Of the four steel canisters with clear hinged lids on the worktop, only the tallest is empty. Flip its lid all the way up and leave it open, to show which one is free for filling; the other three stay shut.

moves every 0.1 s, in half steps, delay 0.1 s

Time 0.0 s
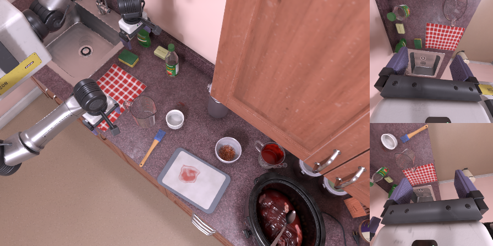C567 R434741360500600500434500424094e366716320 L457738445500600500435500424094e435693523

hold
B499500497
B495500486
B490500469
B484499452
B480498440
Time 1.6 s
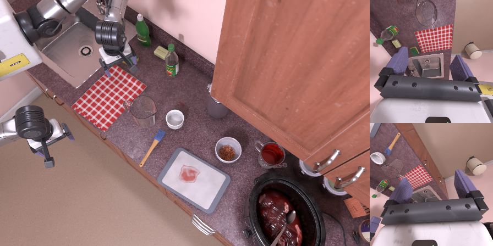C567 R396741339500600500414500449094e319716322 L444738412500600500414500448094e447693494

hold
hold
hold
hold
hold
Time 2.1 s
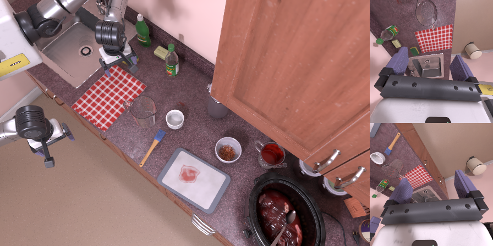C567 R396741339500600500414500449094e319716322 L444738412500600500414500448094e448693494

hold
hold
hold
hold
hold
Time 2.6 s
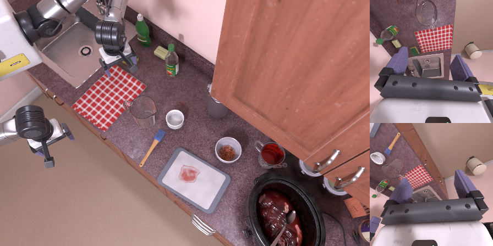C567 R396741339500600500414500449094e319716322 L444738412500600500414500448094e448693494

hold
hold
hold
hold
hold
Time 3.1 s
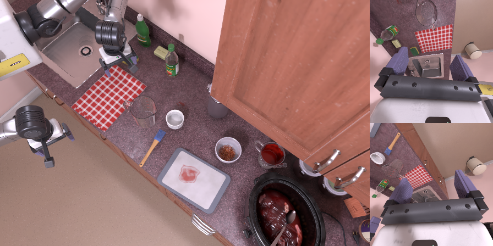C567 R396741339500600500414500449094e319716322 L444738412500600500414500448094e448693494

hold
hold
hold
hold
hold
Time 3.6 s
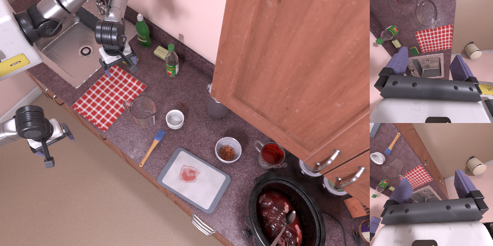C567 R396741339500600500414500449094e319716322 L444738412500600500414500448094e448693494

hold
hold
hold
hold
hold
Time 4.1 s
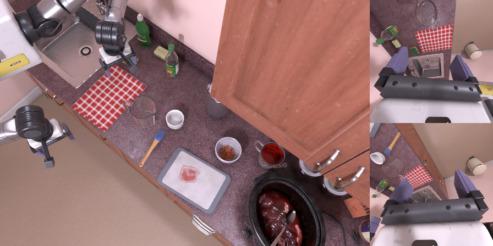C567 R396741339500600500414500449094e319716322 L444738412500600500414500448094e448693494

L528512514492496493500
L555524527486490488500
L559530529483488487500
L549526523485490486500
L547524520486492488500
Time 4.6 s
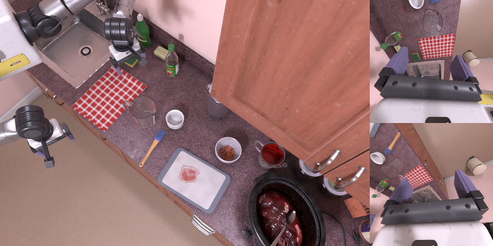C567 R396741339500600500414500449094e319716322 L455743417509599490418502443094e450714502

L547524520486492488500e521692485
L558534522483488483500e505700476
L571546532480482480500e479658495
L583554538480480480500e462610526
L587558540482478479500e455574543
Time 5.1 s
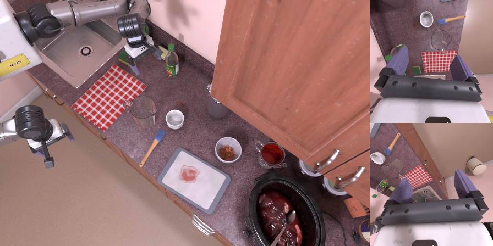C567 R396741339500600500414500449094e319716322 L471752424525594476426502433094e449755501

L589560536485478479500e456556542
L587560533486478481500e460554530
L587564528488478484500e467550517
L585566524492478489500e476538508
L586566519494478492500
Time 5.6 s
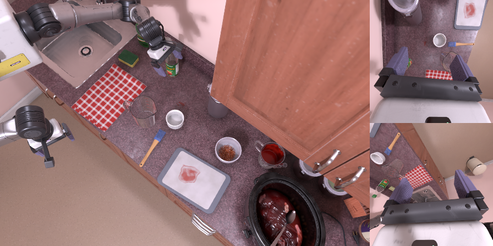C567 R396741339500600500414500449094e319716322 L493768432543586472440503420094e440768508

L587566513496478495500e496520488
L588566508498478501500e508512477
L588564505500478503500e519498471
L590562501501480504500
L589560496500482507500
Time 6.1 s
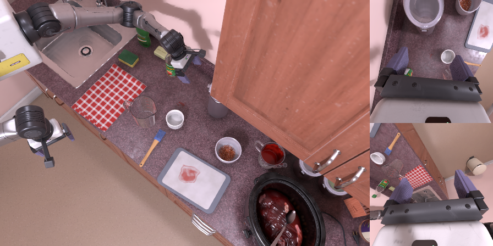C567 R396741339500600500414500449094e319716322 L516785434546586479456502410094e443770502

L580550493500484507500
L565538494499486506500
L539524496
hold
hold
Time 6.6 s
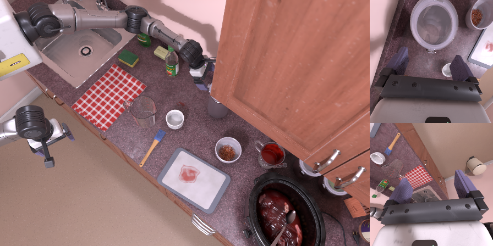C567 R396741339500600500414500449094e319716322 L529794433544588483465500407094e448767493

hold
hold
hold
hold
hold
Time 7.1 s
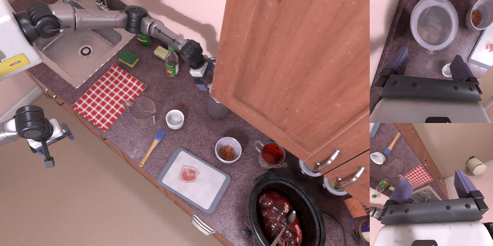C567 R396741339500600500414500449094e319716322 L529794433544588483465500406094e448767493

hold
hold
hold
hold
hold
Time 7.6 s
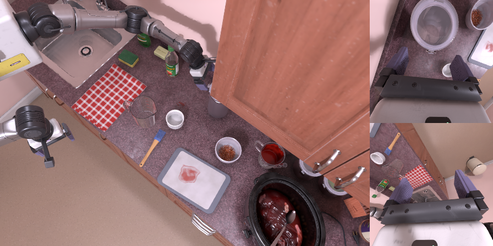C567 R396741339500600500414500449094e319716322 L529794433544588483465500406094e448767494

hold
hold
hold
hold
hold
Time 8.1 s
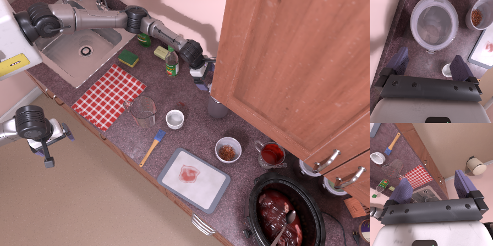C567 R396741339500600500414500449094e319716322 L529794433544588483465500406094e448767494

hold
hold
hold
hold
hold
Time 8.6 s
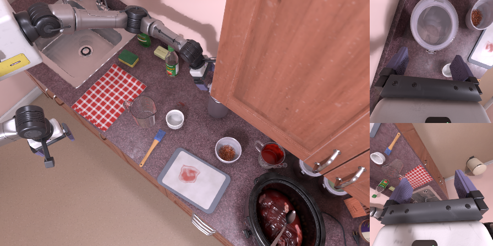C567 R396741339500600500414500449094e319716322 L529794433544588483465500406094e448767494

hold
hold
hold
L490532503504498512460
L482562506509498526460
